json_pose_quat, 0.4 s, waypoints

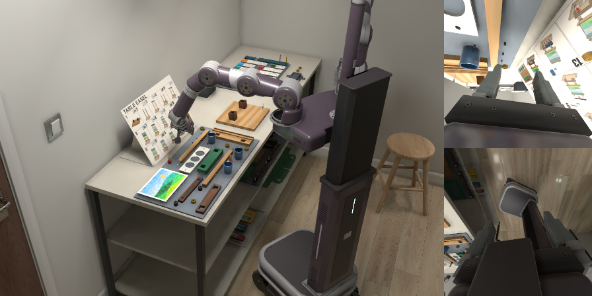R 227 -365 1066, -11 12 -99, -81 -58 2, 94. L 552 372 901, 50 -46 -73, 78 60 16, 60. Base. Camera -1145 1369 2112, 68 -48 -56, -58 -81 0
{"right": {"position": [0.227, -0.365, 1.066], "rotation": [0.027, -0.887, 0.455, 0.075], "gripper": 0.094}, "left": {"position": [0.552, 0.372, 0.901], "rotation": [0.355, 0.437, 0.821, -0.093], "gripper": 0.060}, "base": [0.000, 0.000, 0.000]}

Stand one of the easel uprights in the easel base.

{"left": {"position": [0.530, 0.327, 0.878], "rotation": [0.332, 0.465, 0.799, -0.188]}}
